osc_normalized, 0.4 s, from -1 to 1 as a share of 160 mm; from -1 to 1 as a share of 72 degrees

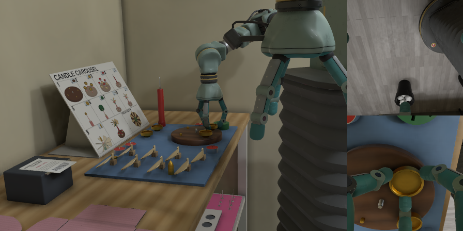R 283 -485 50, -2 2 -100, -50 87 3, 40, tips 0 -26 146, 26 15 147, -24 14 147. L 348 288 255, 0 0 -100, 0 -100 0, 142, tips 0 82 147, 71 -41 147, -71 -41 147. Base. Camera 590 781 389, -13 -96 -23, -99 15 -4

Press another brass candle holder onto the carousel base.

[-0.002, 0.000, -0.001, 0.000, 0.000, 0.000, 0.27, 0.000, -0.057, 0.009, 0.035, 0.028, 0.003, -0.047, 0.028, 0.004, -0.002, 0.002, 0.000, 0.000, 0.000, 0.000, -1.00, 0.000, 0.000, 0.000, 0.000, 0.000, 0.000, 0.000, 0.000, 0.000, 0.000, 0.000, 0.000]
